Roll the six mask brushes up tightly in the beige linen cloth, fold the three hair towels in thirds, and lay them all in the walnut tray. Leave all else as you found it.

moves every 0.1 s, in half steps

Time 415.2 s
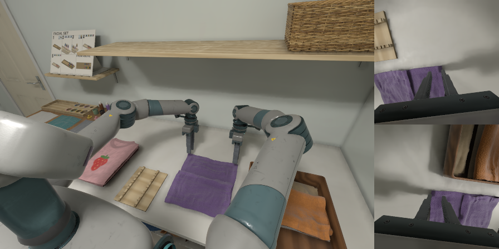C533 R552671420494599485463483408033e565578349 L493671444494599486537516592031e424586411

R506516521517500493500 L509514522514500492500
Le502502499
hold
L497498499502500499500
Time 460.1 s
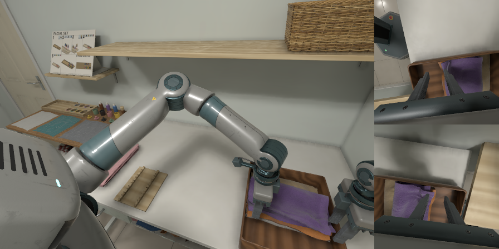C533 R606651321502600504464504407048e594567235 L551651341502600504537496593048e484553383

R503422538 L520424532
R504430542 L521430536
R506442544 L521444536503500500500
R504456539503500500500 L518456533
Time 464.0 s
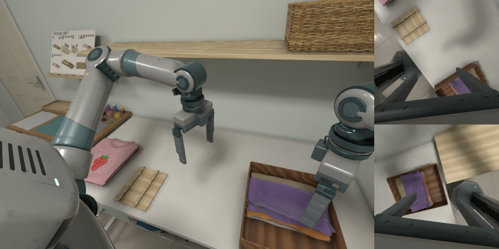C533 R571602314504600503428505431128e581536227 L501605368504600503572495569128e424534407

done
